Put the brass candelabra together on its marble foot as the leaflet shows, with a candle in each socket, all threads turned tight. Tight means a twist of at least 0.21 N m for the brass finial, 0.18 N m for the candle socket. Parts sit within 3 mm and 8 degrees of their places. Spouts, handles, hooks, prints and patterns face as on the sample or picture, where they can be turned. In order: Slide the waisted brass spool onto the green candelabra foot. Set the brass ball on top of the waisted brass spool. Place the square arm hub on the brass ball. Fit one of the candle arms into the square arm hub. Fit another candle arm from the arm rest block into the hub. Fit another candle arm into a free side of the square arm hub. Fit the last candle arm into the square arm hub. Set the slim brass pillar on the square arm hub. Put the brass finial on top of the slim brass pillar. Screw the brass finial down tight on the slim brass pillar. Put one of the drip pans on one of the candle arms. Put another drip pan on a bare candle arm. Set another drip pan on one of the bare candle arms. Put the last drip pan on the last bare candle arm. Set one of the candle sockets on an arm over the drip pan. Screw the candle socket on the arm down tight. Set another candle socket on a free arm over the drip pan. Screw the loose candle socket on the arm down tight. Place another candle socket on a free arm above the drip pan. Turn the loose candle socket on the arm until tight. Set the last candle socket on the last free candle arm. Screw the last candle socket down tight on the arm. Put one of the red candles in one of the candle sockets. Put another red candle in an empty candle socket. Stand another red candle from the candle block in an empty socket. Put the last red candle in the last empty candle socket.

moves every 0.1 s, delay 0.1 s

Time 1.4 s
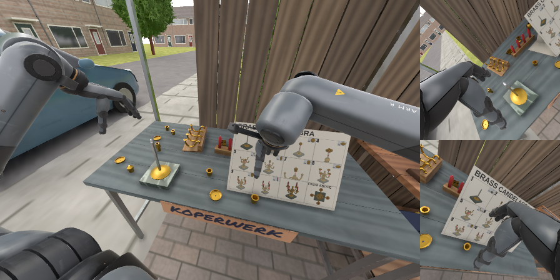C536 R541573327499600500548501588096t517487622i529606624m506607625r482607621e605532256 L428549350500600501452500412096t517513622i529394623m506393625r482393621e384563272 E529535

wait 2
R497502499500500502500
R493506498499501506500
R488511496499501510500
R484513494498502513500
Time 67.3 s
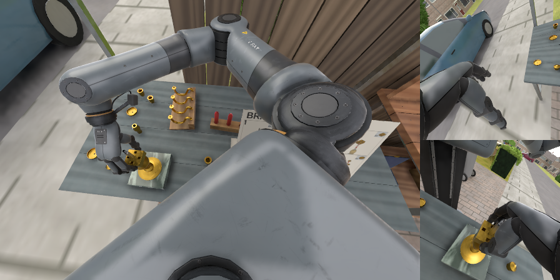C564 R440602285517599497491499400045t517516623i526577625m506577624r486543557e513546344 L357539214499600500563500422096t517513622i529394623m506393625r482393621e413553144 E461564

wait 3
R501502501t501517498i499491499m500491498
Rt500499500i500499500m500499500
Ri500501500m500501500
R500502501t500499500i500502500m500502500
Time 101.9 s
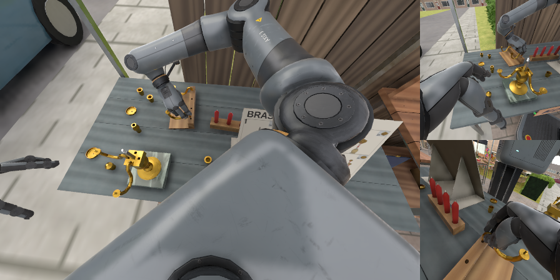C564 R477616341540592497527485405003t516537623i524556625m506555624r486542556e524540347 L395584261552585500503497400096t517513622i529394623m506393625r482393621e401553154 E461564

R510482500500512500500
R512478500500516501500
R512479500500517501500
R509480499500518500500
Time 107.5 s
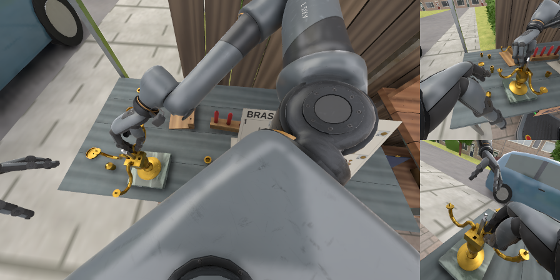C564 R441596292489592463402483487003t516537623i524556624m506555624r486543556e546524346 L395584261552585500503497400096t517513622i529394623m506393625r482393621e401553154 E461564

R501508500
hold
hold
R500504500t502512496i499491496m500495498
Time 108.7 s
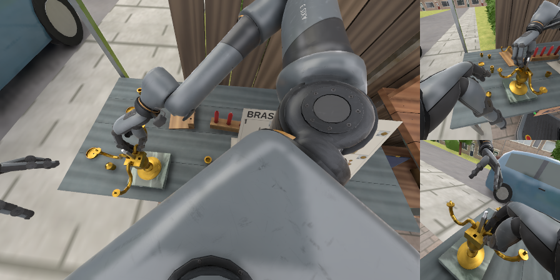C564 R441597292489592463402484487012t516532623i525561625m506559624r486543556e547524346 L395584261552585500503497400096t517513622i529394623m506393625r482393621e401553154 E461564

Rt500499500i500502500m500503500r500498506
Rr500497506
R500498501r500498506
R501489504m500501500r500499505
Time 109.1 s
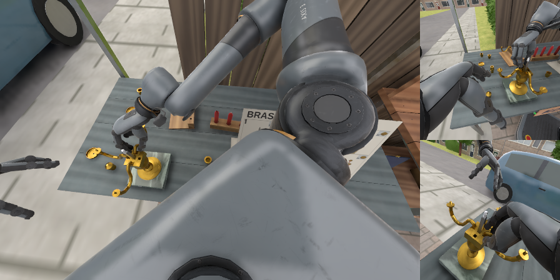C564 R441597292489592462402484487016t516531623i525563625m506563624r487540562e547524346 L395584261552585500503497400096t517513622i529394623m506393625r482393621e401553154 E461564

R502481508t501499501
R503477512501500500500
R504477515e505462485
R501478519502498499500r500500501e507478490
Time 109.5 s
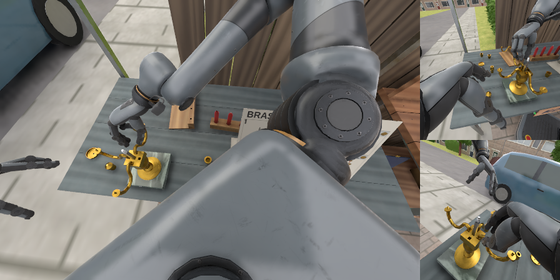C564 R442589296489592463402483487017t517530624i525564625m506564624r487540566e548513343 L395584261552585499503497400096t517513622i529394623m506393625r482393621e401553154 E461564

R495481523503495499500
R490482527504493499500
R486489526505491499500
R481500519506490500500
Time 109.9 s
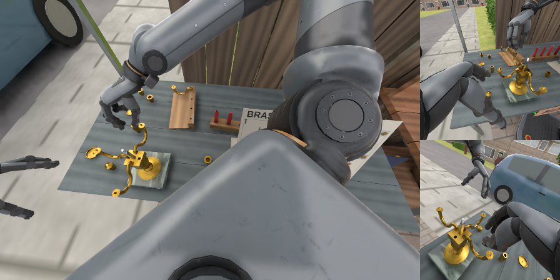C564 R440581307492594467403485479017t517530624i525564625m506564624r487540567e550510342 L395584261552585500503497400096t517513622i529394623m506393625r482393621e401553154 E461564

R483506511505493500500
R491504504
R498501501501499500500
hold
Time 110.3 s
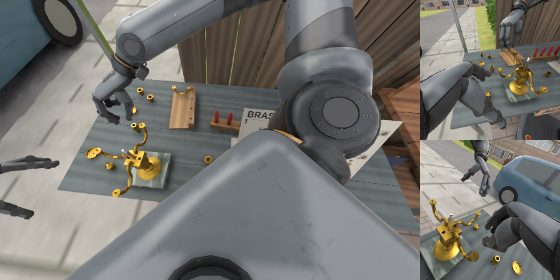C564 R435583311495596471406486470017t517530624i525564625m506564624r487540567e544514344 L395584261552585500503497400096t517513622i529394623m506393625r482393621e401553154 E461564

hold
hold
R500500500 B500500496
B500500486
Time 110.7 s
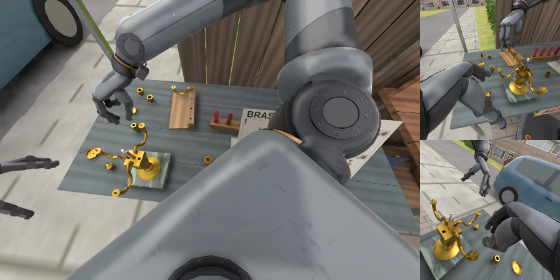C564 R434583311495596472406486470017t517530624i525564625m506564624r487540567e544514344 L395584261552585500503497400096t517513622i529394623m506393625r482393621e401553154 E461564

B500500471
R502500501 L501500501500501500500 B500500456
R502500502 L501500502 B500500443
L501499502 B500500434
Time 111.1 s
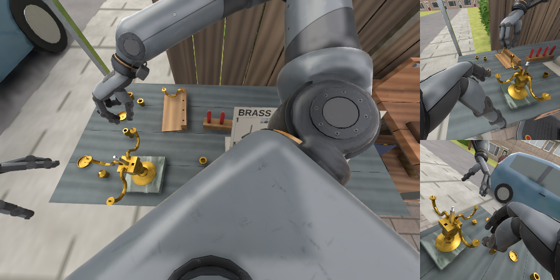C564 R435583311495596472406487470017t517530624i525564625m506564624r487540567e541514345 L395584261552585499503498400096t517513622i529394623m506393625r482393621e403553152 E461564

B501500429
L501500500 B501500427
B501500426
B501500429
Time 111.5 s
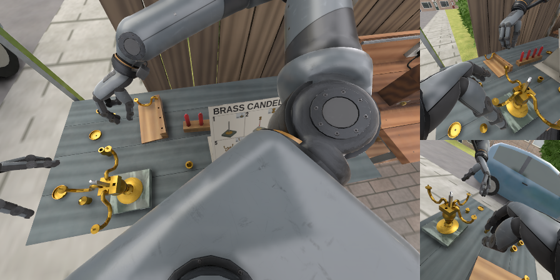C564 R435583311495596472406486470017t517530624i525564625m506564624r487540567e541514345 L395584262552585499503497400096t517513622i529394623m506393625r482393621e403553152 E461564

B501500436
B501500446
B501500458
B501500473
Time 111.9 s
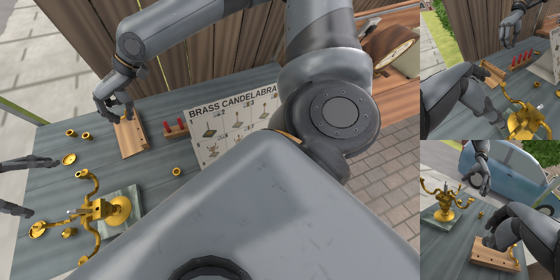C564 R435583311495596472406486470017t517530624i525564625m506564624r487540567e542514345 L395584262552585499503497400096t517513622i529394623m506393625r482393621e402553153 E461564

R499500499 L499500498 B501500488
hold
hold
hold
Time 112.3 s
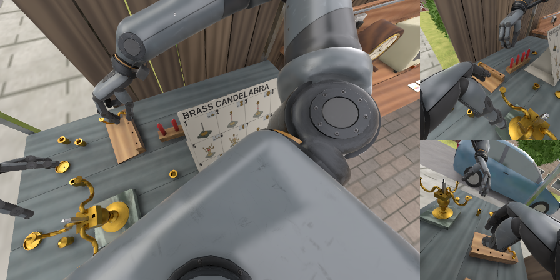C564 R435583311495596472406486470017t517530624i525564625m506564624r487540567e544515344 L395584261552585499503497400096t517513622i529394623m506393625r482393621e401553155 E461564

R500500500
hold
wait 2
E505500
E522500
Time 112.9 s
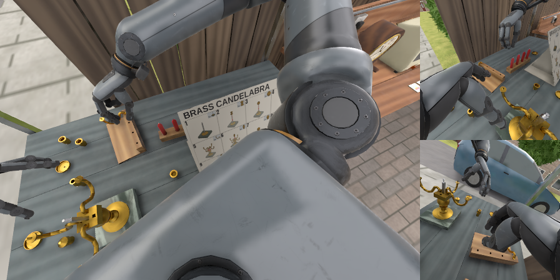C564 R435583311495596472406486470017t517530624i525564625m506564624r487540567e544514344 L395584261552585499503497400096t517513622i529394623m506393625r482393621e401553155 E461564

E551501
E585501
E615502
E637503
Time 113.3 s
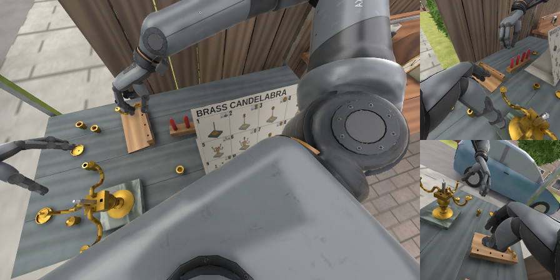C564 R449583321490596473402486486017t517530624i525564625m506564624r487540567e562514335 L401584279551585490485497401096t517513622i529394623m506393625r482393621e389553173 E471564

E648503
E647503
E635503
E611502
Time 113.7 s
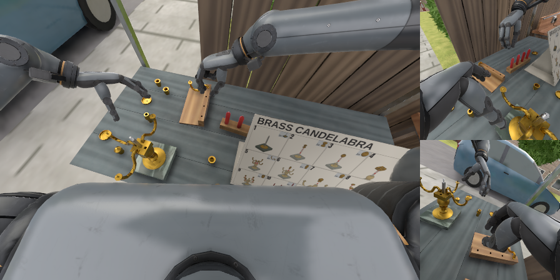C565 R507582336477596483411486544017t517530624i525564625m506564624r487540567e609514283 L445584328537585463432497427096t517513622i529394623m506393625r482393621e374553248 E506565

E579502
hold
hold
hold
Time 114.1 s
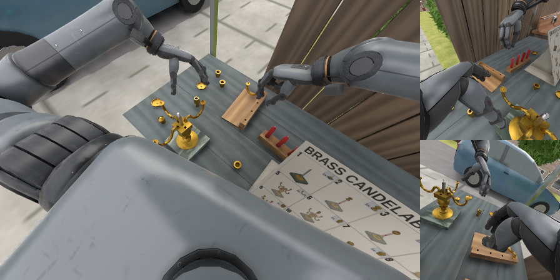C566 R546582325472596494436486575017t517530624i525564625m506564624r487540567e619514237 L486584342519585452409497459096t517513622i529394623m506393625r482393621e389552296 E529565

hold
hold
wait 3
Lr500505501
Lr502527499
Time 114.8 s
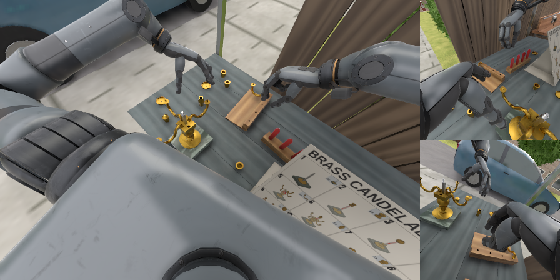C566 R549582324472596494438486577017t517530624i525564625m506564624r487540567e619514234 L488584343518585451408497461096t517513622i529394623m506393625r482393621e391552299 E530565

Lr505559478
Lr504559453
Lr502535449
Lr500509468
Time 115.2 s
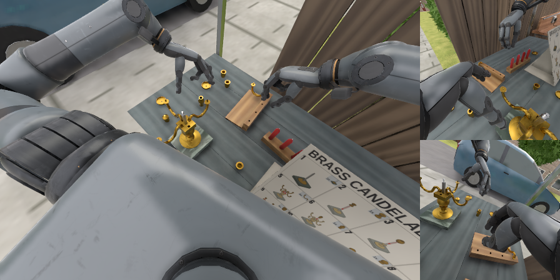C566 R549582324472596494438486577017t517530624i525564625m506564624r487540567e619514234 L488584343518585451408497461096t517513622i529394623m506393625r487457588e391552299 E530565

Lr500500489
Lr500500496
L501499503500498500500t500496501i500504501m500504500r500500498
L504498511500493500500t500490502i499509501m500510500
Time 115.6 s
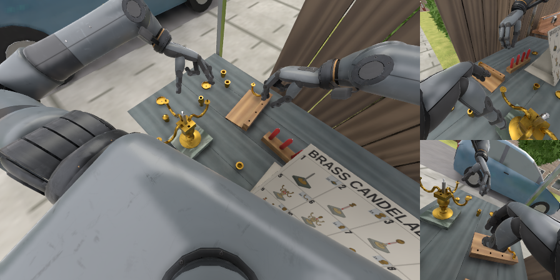C566 R549582324472596494438486577017t517530624i525564625m506564624r487540567e619514234 L488584343518585451408497461096t517513622i529394624m506393625r487460567e391552299 E530565

L508496520501488500500t500489501i499511501m500512500
L513495527501484500500t500488501i499512500m500512500
L518495531501482500500t500488500i499512500m500512500
L523495532502481500500t500488500i499511500m500512500e507472516
